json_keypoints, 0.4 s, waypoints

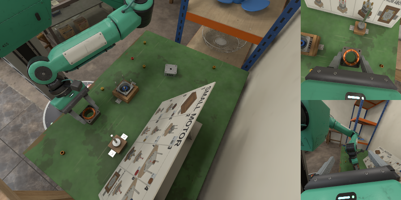R 323 -309 329, 14 99 -7, 90 -10 42, 110. L 467 -91 82, 47 -1 -88, 2 -100 2, 58. Base. Camera 795 -177 617, -27 42 -87, 84 54 0
{"right": {"points": [306.0, -427.5, 337.5, 264.7, -302.4, 302.0, 382.0, -315.8, 356.5]}, "left": {"points": [411.5, -89.8, 188.0, 468.4, -129.4, 82.6, 466.5, -51.7, 81.1]}, "base": [0.0, 0.0, 0.000]}

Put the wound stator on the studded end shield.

{"right": {"points": [305.8, -427.6, 337.5, 264.5, -302.4, 302.0, 381.8, -315.8, 356.4]}, "left": {"points": [423.5, 63.4, 246.2, 480.1, 28.6, 140.7, 479.7, 96.3, 139.9]}, "base": [-0.2, -0.1, 0.000]}
